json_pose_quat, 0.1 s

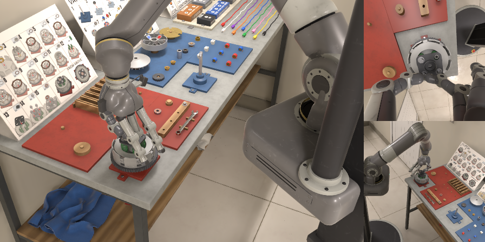R 459 311 110, 1 0 -100, -97 -25 0, 2, tips 0 -14 158, 30 113 166, 0 12 161, -30 113 167. Base. Camera -366 689 862, 65 -45 -61, -57 -82 1
{"arm": {"position": [0.459, 0.311, 0.110], "rotation": [0.001, -0.789, 0.614, -0.003], "gripper": 0.002, "thumb": [0.000, -0.014, 0.158], "index": [0.030, 0.113, 0.166], "middle": [0.000, 0.012, 0.161], "ring": [-0.030, 0.113, 0.167]}, "base": [0.000, 0.000, 0.000]}

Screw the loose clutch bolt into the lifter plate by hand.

{"arm": {"position": [0.458, 0.311, 0.110], "rotation": [0.000, -0.651, 0.759, -0.003], "gripper": 0.000, "thumb": [0.000, 0.007, 0.144], "index": [0.030, 0.105, 0.171], "middle": [0.000, -0.021, 0.136], "ring": [-0.030, 0.105, 0.172]}}
